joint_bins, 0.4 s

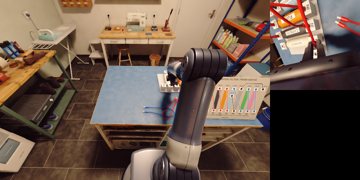R joints 8 41 79 -20 40 -84, 621 -133 121, 33 -28 -90, -94 -4 -33, 13. Torso joints 517. Base. Camera 20 154 692, 68 1 -74, 2 -100 0

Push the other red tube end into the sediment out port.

114 147 98 75 142 130 1 128 128 128 128
